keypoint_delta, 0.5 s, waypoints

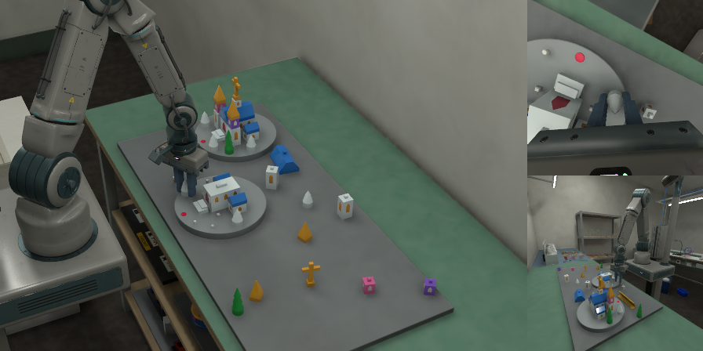R -188 1184 1495, 0 100 1, -83 0 55, 23. Base. Camera 2052, 0 61 79, 100 0 0

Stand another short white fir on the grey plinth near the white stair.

R501500500511500491486500508 B500500500
